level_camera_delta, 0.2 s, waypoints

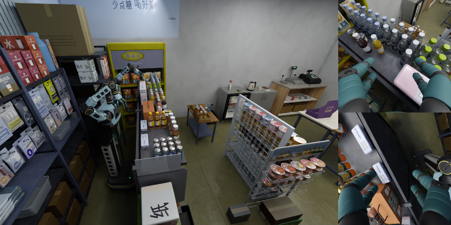R -465 638 1203, 21 98 -5, -94 22 27, 74, tips 18 -45 131, 19 45 131, -19 45 131, -19 -45 131. L -437 586 2140, 47 71 51, 73 1 -68, 82, tips 19 49 131, 19 -50 131, -19 -49 131, -19 49 131. Base. Camera 926, 0 50 86, 100 0 0

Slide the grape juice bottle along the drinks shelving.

R500498509499500500500t500500500i500501500m500500500r500500500 L500504510499500500499t500500500i500500500m500500500r500500500 B504533505
